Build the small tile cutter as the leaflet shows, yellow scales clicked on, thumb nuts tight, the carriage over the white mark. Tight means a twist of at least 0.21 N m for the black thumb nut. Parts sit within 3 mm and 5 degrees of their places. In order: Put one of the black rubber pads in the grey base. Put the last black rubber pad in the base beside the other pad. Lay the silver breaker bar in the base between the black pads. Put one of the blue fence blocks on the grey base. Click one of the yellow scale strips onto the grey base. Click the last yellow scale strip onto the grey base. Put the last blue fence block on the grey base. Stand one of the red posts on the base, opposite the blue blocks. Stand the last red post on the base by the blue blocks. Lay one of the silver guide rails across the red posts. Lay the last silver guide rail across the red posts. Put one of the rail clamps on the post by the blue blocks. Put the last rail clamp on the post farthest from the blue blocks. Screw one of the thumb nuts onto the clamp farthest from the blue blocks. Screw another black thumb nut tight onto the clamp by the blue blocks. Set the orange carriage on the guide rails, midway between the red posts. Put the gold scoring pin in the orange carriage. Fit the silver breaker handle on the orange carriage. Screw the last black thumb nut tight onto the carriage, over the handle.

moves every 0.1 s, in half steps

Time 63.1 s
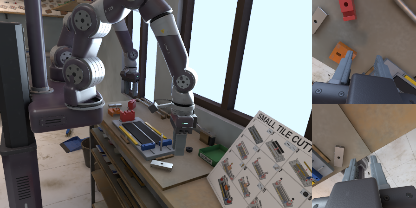C518 R522591415500600501512501401028e485477425 L467592575501600507586503449046e435477547

L496512597507464495500
L497512590507466495500
L498514577507470495500
L497512558505478496500
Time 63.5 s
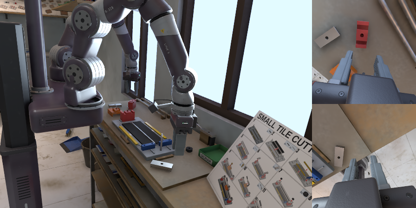C518 R522591415500600501512501401028e485477425 L467595593502599512596501471046e435482557

L497510537504486498500
L497506521503492499500
hold
hold
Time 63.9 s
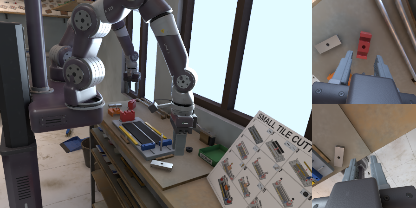C518 R522591415500600500512500401028e485477425 L466596599502599513597501478046e435485560

hold
hold
hold
L497500501
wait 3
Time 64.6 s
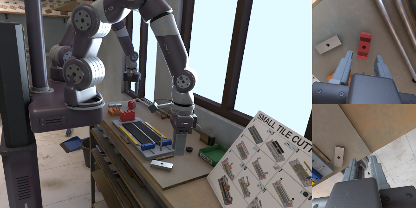C518 R522591415500600500512500401028e485477425 L466597599502599513597501478046e435485560

L498524503500500500506
L500552509
L500574512
L501582510
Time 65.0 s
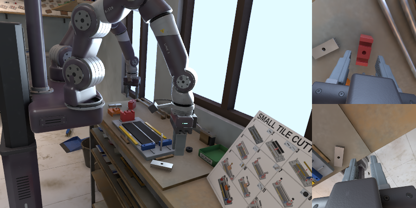C518 R522591415500600501512501401028e485477425 L466606600502599513597501478052e438492564

L500574504
R497498498 L499554502
L498516499501500498500
L498484499
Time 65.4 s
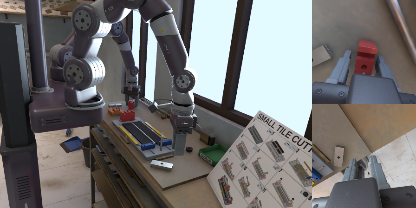C518 R522591415500600500512500401028e484477425 L466618601502599513597501478052e441500567

L498474499
L498484499
hold
hold
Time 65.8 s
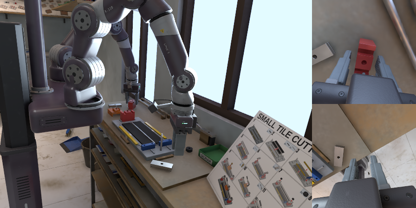C518 R522591414500600500512500401028e484477425 L467614601502599513597501478052e440498566

hold
hold
L498498499500500500460
L498498499500500500460
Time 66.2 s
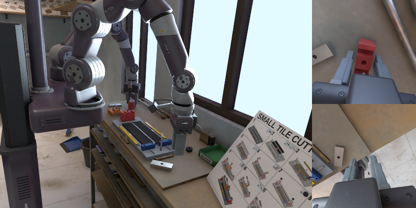C518 R522591414500600500512500401028e484477425 L467614601502599513597501478030e440498566

L498498499500500500460
L497498501500500500490
L498494499500500500490
L500478496500500500490
L502460488501502498500
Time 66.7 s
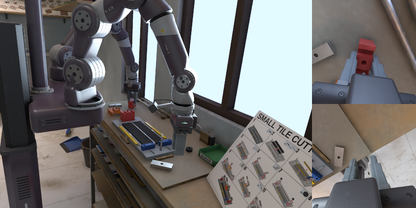C518 R522591415500600500512500401028e484477425 L467611601502599513597501478030e440496566

L509446464500506500500
L516442435498510499500
L524448413497514501500
L529458401497516501500
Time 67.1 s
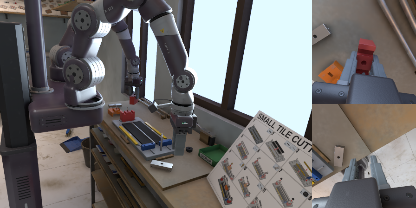C518 R522591414500600500512500401028e484477425 L471601587503599513595501470030e439486556

L530466395497518501500
L531470393498518499500
L531474393498518499500
L530478391497518501500
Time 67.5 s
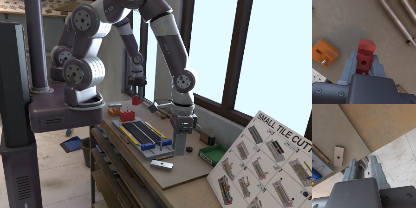C518 R522591414500600500512500401028e485477425 L478595565505599513591501458030e441480542

L530480391497518501500
L530482391497520501500
L532484392498520499500
L532486392498518499500
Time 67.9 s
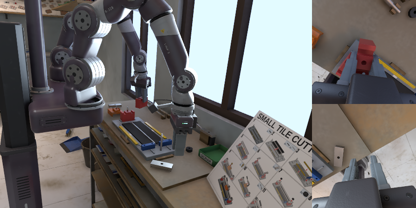C518 R522591414500600500512500401028e484477425 L486591543506599512584501446030e442477529

L530486391496518500500
L530486391496518500500
L530488391498518499500
L533488390498520499500
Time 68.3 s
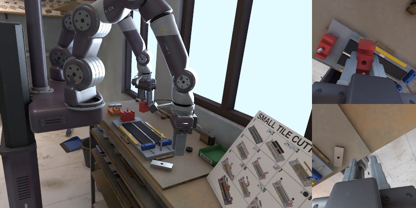C518 R522591414500600500512500401028e485477425 L493589520507599511576501436030e444477517

L533490390498520499500
L530490391498518499500
L530492391498518499500
L530492391498518499500
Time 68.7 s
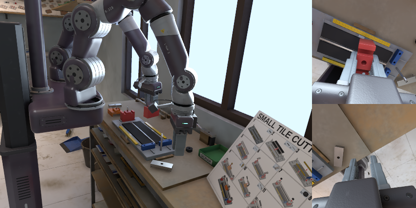C518 R522591414500600500512500401028e484477425 L500587498509599510567501426030e447480506

L530494391498518499500
L532494392498518499500
L531496393498518499500
L528496398498518499500
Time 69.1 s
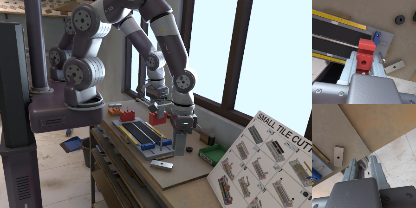C518 R522591414500600500512500401028e484477425 L507586476510599509557502418030e450486494

L524498413499516497500
L520500429499512497500
L513502452498508499500
L506502473
